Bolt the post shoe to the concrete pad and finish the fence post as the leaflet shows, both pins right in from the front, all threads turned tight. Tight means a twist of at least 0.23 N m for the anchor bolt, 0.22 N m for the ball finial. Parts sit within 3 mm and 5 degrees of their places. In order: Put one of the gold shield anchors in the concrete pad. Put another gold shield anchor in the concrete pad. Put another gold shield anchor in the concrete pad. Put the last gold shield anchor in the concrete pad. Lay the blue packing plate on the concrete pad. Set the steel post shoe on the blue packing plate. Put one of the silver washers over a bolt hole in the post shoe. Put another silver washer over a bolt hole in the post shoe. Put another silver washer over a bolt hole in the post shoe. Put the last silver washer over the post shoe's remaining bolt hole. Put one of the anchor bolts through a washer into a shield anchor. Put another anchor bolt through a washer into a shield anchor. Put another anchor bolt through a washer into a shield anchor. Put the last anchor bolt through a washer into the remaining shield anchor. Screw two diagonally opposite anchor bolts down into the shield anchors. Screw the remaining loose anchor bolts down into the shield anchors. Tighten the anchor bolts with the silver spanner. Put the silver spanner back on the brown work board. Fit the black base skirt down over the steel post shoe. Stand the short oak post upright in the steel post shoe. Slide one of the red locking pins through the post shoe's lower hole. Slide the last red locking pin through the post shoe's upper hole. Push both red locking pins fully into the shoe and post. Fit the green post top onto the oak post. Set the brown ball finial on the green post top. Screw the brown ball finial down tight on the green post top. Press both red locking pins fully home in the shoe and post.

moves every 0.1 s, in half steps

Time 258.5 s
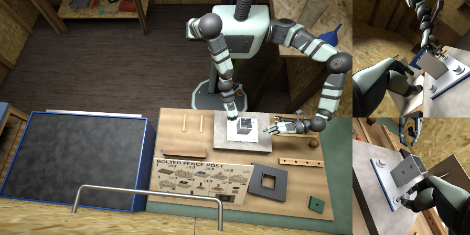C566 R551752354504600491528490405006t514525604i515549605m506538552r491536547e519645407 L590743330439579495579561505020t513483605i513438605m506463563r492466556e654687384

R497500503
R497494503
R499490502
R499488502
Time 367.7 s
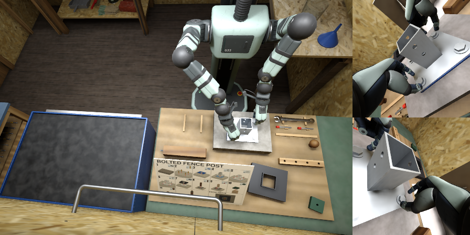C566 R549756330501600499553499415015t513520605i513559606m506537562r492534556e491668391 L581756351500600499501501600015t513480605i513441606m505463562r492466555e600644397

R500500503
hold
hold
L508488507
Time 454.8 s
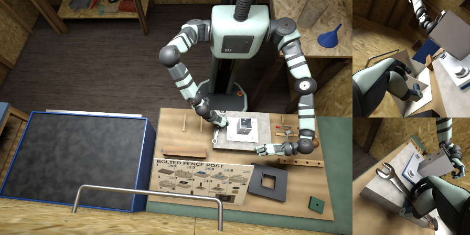C566 R535767349502600498595497469019t514517590i514561591m505537563r492534556e477671395 L576751307439579496579561504019t514483591i514438592m505464562r492466555e631715375

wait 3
R500502503
Ri500502500
hold
Ri500502501 L499498504
hold
R502504501
R502506501
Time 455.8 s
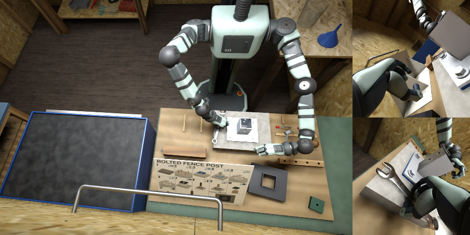C566 R535767349503600498595497468019t514517590i514561591m505537563r492534556e477671395 L576751307439579496579561504019t514483591i514438592m505464562r492466555e631715375

Rt500499501
Ri499503501
hold
R500506503
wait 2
R500498503i499504501
R500492503t501501501i500500501
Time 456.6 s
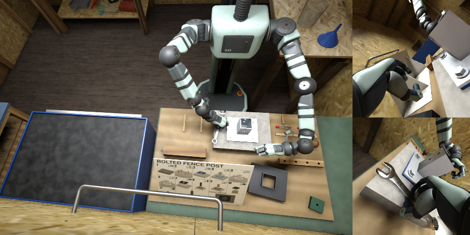C566 R535767349503600498595497469019t513517590i514561591m505537563r492534556e477671395 L576751307439579496579561504019t514483591i514438592m505464562r492466555e631715375

Rt501505500i501496500
Ri501495500
Ri500495500
Rt500502500i500495500
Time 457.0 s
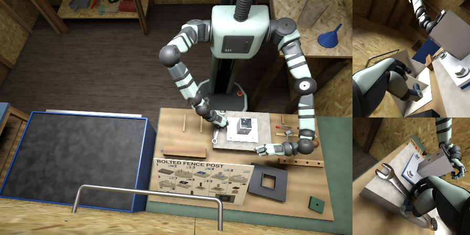C566 R536766349502600498595497469013t514521591i514557592m505537563r492534556e477670395 L576751307439579496579561505019t514483591i514438592m505464562r492466555e631715375

Ri501495500
Rt500502500i501495500
Rt500503500i501495500
R500498503t500503500i500495500
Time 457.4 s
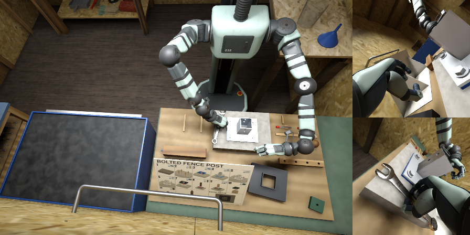C566 R536766349502600498595497469008t514524591i515552592m506537563r492534556e477670395 L576751307439579496579561505019t514483591i514438592m505464562r492466555e631715375

Rt500501500i500499500
Rt500501498i500497498m500500499r500500499
Rt501503498i501496497m500500497r500500498
R499498502r500500497
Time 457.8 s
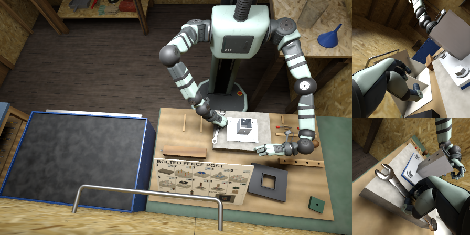C566 R536766349502600498595498469007t515524590i515551592m506537561r492534554e477670396 L576751307439579496579561505019t514483591i514438592m505464562r492466555e631715375

R499494502t500505499i501495498m500500497
R499488502t500505498i501494498m500500497r500500498
R500484503t500506497i501493497r500500498
R500484503t500508496i501492496m500500497r500500498
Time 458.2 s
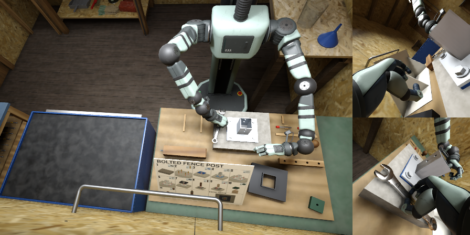C566 R536764349502600499595498469007t515524591i515550592m506537558r492534551e477669396 L576751307439579496579561505019t514483591i514438592m505464562r492466555e631715375

R500488503
Rm500500497r500500498
R500498500
hold
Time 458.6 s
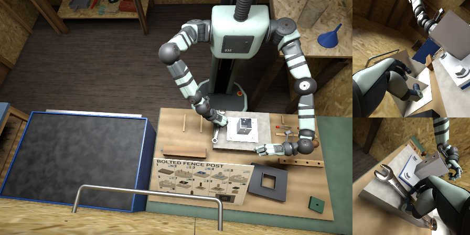C566 R536763349502600499595497469007t514524591i515550592m506537554r492534549e477668397 L576751307439579496579561505019t514483591i514438592m505464562r492466555e631715375

Rm500501498r500501498
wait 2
R500504503
R500510503r500501499
R500512503
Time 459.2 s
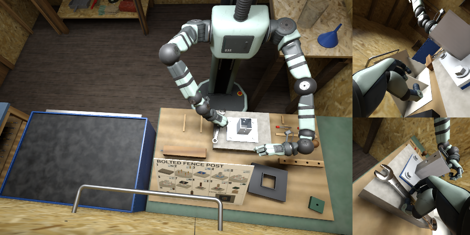C566 R536764349502600498595497469007t514524591i515550592m506538553r492535547e477669396 L576751307439579496579561505019t514483591i514438592m505464562r492466555e631715375

R500510503t500506497i501494497
R500506503t500502499i500498499
Rt500499500i500501500r500499501
hold
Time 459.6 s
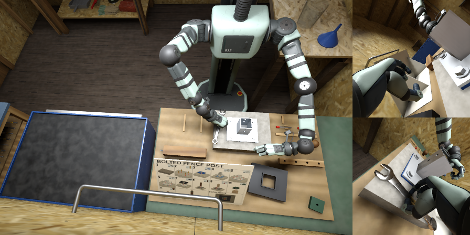C566 R536766349502600498595497469007t514524591i515550592m506538553r492536547e478670395 L576751307439579496579561504019t514483591i514438592m505464562r492466555e631715375

Rt500498500i500501500
Rt500498500i500502500
Rt500497500i500503500
Rt499494500i499508500m500499503r500500502
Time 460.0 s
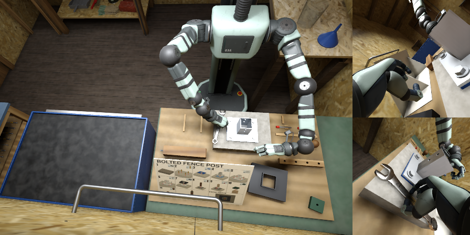C566 R536766349502600498595498469011t514522591i515553592m506538553r492535548e478670395 L576751307439579496579561505019t514483591i514438592m505464562r492466555e631715375

Rt499493501i499509500m500500505r500499505
Rt500496500m500500505
Rt500500499i499503499m500500505r500500505
Rt500501499m500499504r500500503
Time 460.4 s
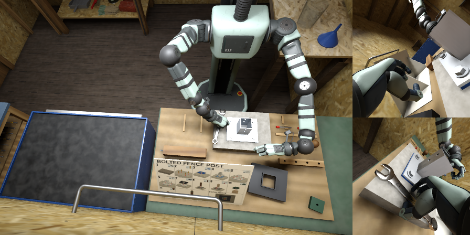C566 R536766349502600498595498469021t514516591i514561592m506537558r492534553e478670395 L576751307439579496579561504019t514483591i514438592m505464562r492466555e631715375

R499496502m500499504r500500502
R499484502r500500501
R500472503
R500470503
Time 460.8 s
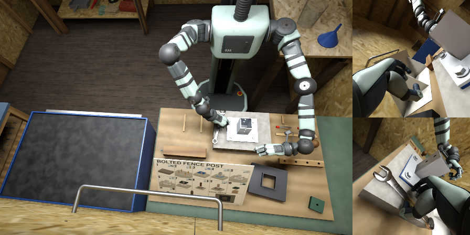C566 R536763349502600498595497469020t514517590i514562591m506536562r492534555e477668397 L576751307439579496579561505019t514483591i514438592m505464562r492466555e631715375

R500474503
R499484502
hold
hold
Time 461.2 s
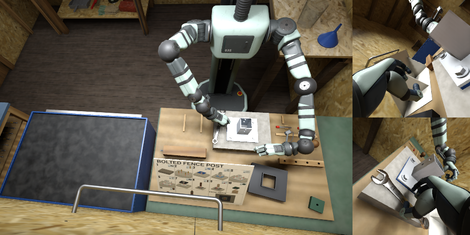C566 R536760349502600498595497469020t514517590i514562591m506536562r492534555e477666398 L576751307439579496579561505019t514483591i514438592m505464562r492466555e631715375

hold
hold
R500510503499498502500
R500522503499496502500
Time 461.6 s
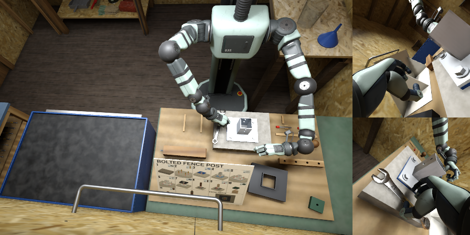C566 R536761349502600498595498470020t514517590i514562591m506536562r492534555e477666397 L576751307439579496579561504019t514483591i514438592m505464562r492466555e631715375

R499522502
R499516502
R500512503
R500510503
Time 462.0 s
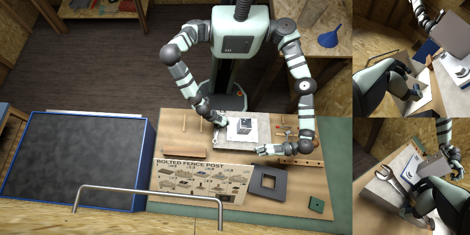C566 R536765349501600498595498470020t514517590i514562591m506536562r492534555e478669396 L576751307439579496579561505019t514483591i514438592m505464562r492466555e631715375

R499506502
hold
hold
R500498503t500502500i500498500
Rt501505500i501495500
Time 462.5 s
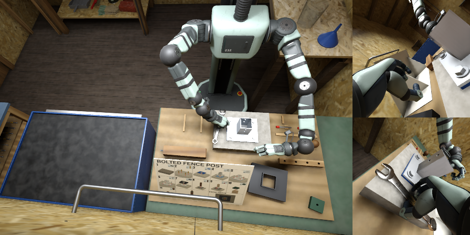C566 R536766349501600498595498470018t514518590i514560591m506536562r492534555e478669395 L576751307439579496579561505019t514483591i514438592m505464562r492466555e631715375

hold
Ri500495500
Rt500502500i500495500
Rt500502500i500495500
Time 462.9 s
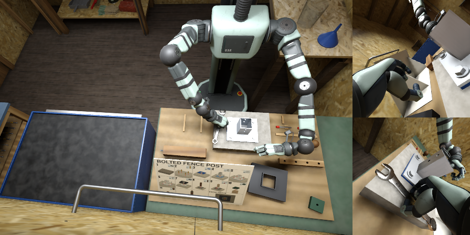C566 R536766349501600498595498470010t514522591i515554591m506536562r492534555e478669395 L576751307439579496579561505019t514483591i514438592m505464562r492466555e631715375

Rt500502500i501495500
Rt500503500i500495500
Rt500504500i500495500
Rt500501500i500499500
Rt500502498i500498498
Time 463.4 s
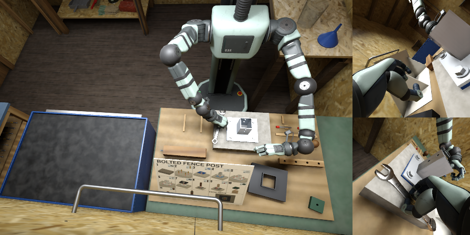C566 R536766349501600498595498470007t514524591i515550592m506536562r492534555e478669396 L576751307439579496579561504019t514483591i514438592m505464562r492466555e631715375

Rt500504498i501495497m500500498r500500498
Rt500506497i501493496m500500497
R499494502r500500497
R499488502t501507497i502492496m500500497
R500484503r500500498
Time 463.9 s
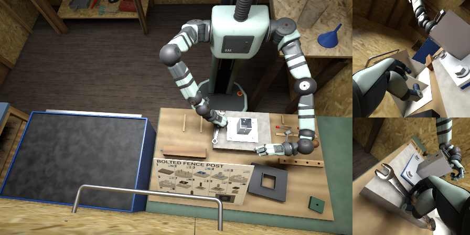C566 R535765349501600498595498470006t514524591i515550592m506536559r492534552e478669396 L576751307439579496579561505019t514483591i514438592m505464562r492466555e631715375

R500484503m500500497r500500498
R500488503
Rm500500497r500500498
hold
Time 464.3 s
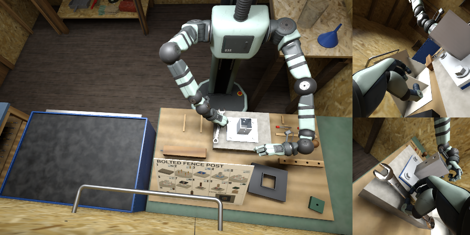C566 R536763349501600498595498470006t515524591i516550592m506536556r492534550e478667397 L576751307439579496579561504019t514483591i514438592m505464562r492466555e631715375

Rm500500498r500501498
hold
hold
R499480502500504500500m500501499r500501499 L506494521
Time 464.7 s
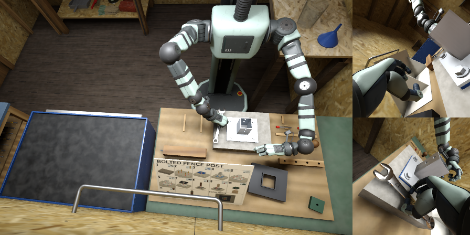C566 R536762349501600498595498470006t515524591i516550592m506536554r492535548e478667397 L576751308439579497579561505019t514483591i514438592m505464562r492466555e631715375

R497466497500510500500e490488512 L513492537
R494472495498520499500 L521486555e557436510
R491486492499530502500 L526484568
R488494490499534502500 L529484567
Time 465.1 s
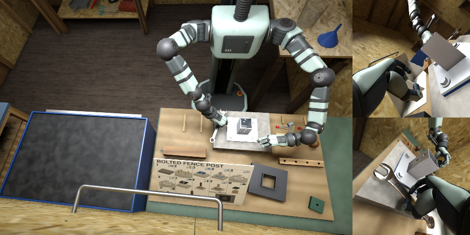C566 R534758347501600498589498454007t515524591i516550592m506537553r492536547e476664400 L581748319439579496579561505019t514483591i514438592m505464562r492466555e643701377

R489498488499536502500 L527488563500500500500
R489498488499536502500 L519492548
R489498488497536500500 L512494535
R489500488498536499500 L506496518
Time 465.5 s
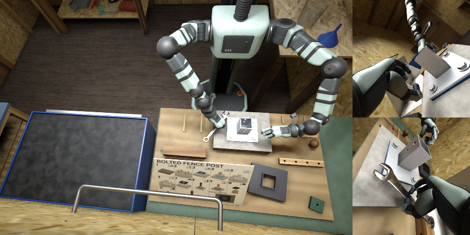C566 R532758344500600497575498434007t515524591i516550592m506537553r492536547e476663400 L585747327439579495579561505019t514483591i514438592m505464562r492466555e649690381

R489498488500536500500
R489498488499536502500
R489498488499536502500 L499498504
R488498490499534502500
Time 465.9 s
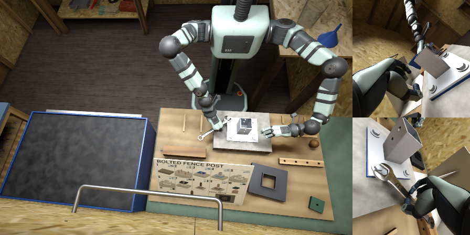C566 R530758341499600497553498416007t515524591i516550592m506537553r492536547e478662400 L586747328439579496579561505019t514483591i514438592m505464562r492466555e649689381

R489500491499532502500
R494512495499522502500
R496520499500510500500
R497514500
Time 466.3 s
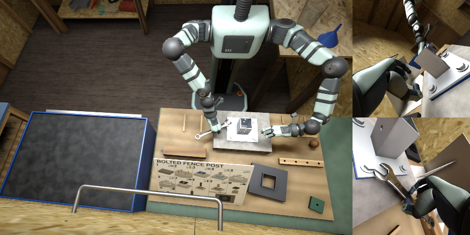C566 R528761340498600497538498408007t515524591i516550592m506537553r492536547e482662398 L586747328439579496579561505019t514483591i514438592m505464562r492466555e649689381

hold
hold
hold
hold
hold
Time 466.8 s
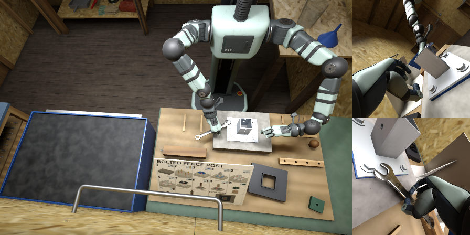C566 R528761340498600497538498408007t515524591i516550592m506537553r492536547e482663397 L586747328439579496579561505019t514483591i514438592m505464562r492466555e649689381

hold
hold
hold
L499498502
Rt501507496i500493497
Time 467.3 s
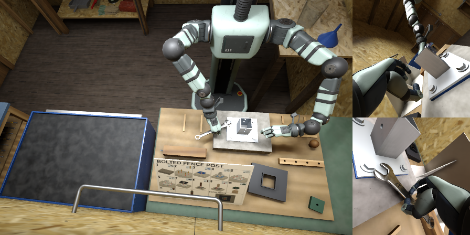C566 R528761340498600497539498408007t515524591i516550592m506537553r492536547e482663397 L586747328439579496579561505019t514483591i514438592m505464562r492466555e649690381

L497498503
hold
hold
R496500507497504503500
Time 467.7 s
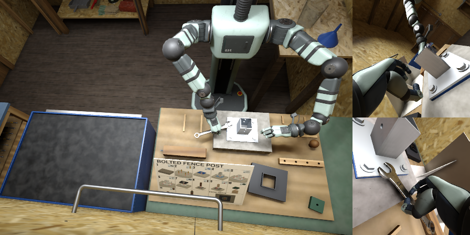C566 R528761340498600497539498408007t516525591i515550593m506537553r492536547e482663397 L586747328439579496579561505019t514483591i514438592m505464562r492466555e649690381

R496502510496506505500
R499502510
R503500508
R503498508
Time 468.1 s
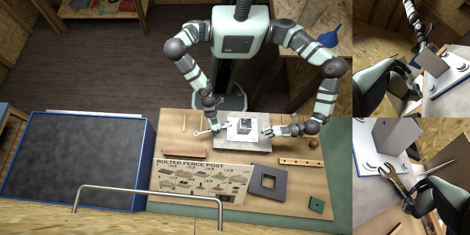C566 R528762341496600495536497407007t515525591i515551593m506537553r492536547e483662397 L586747328439579496579561505019t514483591i514438592m505464562r492466555e649690381

R505498507
R505498507
hold
R503498508
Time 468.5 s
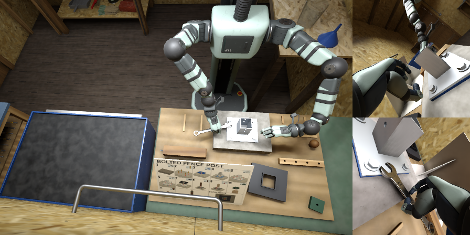C566 R528762341496600495536497407007t515525590i515551593m506537553r492536547e483662397 L585747328439579496579561505019t514483591i514438592m505464562r492466555e649689381

R501498508500500500500
R498498511500504500500
R497498516500510500500e498502499
R498498517500516500500t499506498i502491495
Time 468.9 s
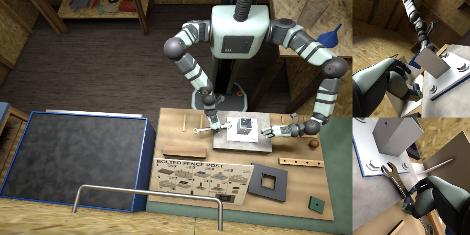C566 R528762343496600495532497405007t516525590i515551593m506537553r492536547e483662397 L586747328439579496579561505019t514483591i514438592m505464562r492466555e649689381

R498498517501518498500
R500496518501518498500
R500498518500516500500
hold
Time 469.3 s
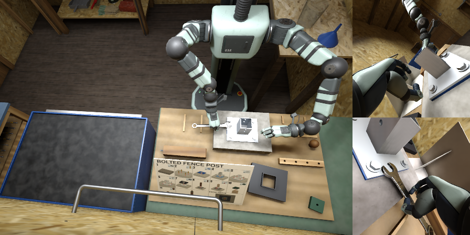C566 R527762346496600496519497402007t515524591i515551593m506537553r492536547e486661397 L586747328439579496579561505019t514483591i514438592m505464562r492466555e649689381

R500498506500502500500
hold
hold
hold
R502496507500504500500t500510496i503488492
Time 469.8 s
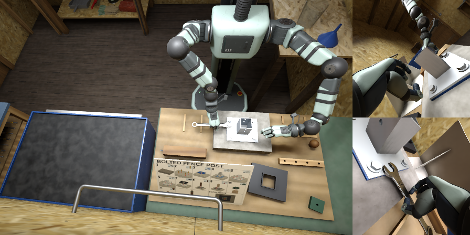C566 R527762347496600497517497402007t515524591i515551593m506537553r492536547e487660397 L586747328439579496579561505019t514483591i514438592m505464562r492466555e649690381

R504496511500508500500t500512494i503486490
R508498512500506500500
R509498511500504500500
R506498508
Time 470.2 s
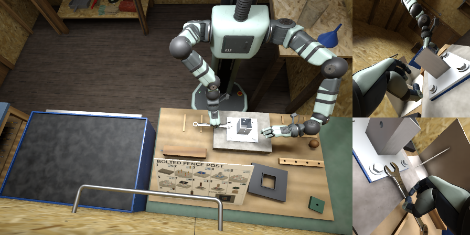C566 R529762348496600497512498401000t515531588i517541587m506537553r492536547e490660396 L586747328439579496579561505019t514483591i514438592m505464562r492466555e649689381

R503500505t501507497i501496499
R499500507500506500500t499496503i498504505m499499509r500498508
R496498510499512502500t499499503i499501504
R497498513497516500500t499502502m500500507
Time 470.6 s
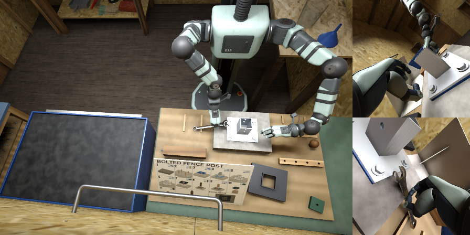C566 R529762350495600497508497400000t515530590i516543591m505536560r492534553e492659396 L585747328439579496579561505019t514483591i514438592m505464562r492466555e649690381

R497498516498518499500t500504501
R498498511500512500500t500505500i500499500
Rt500501499
Rt501503498i501497498m500500498r500500498
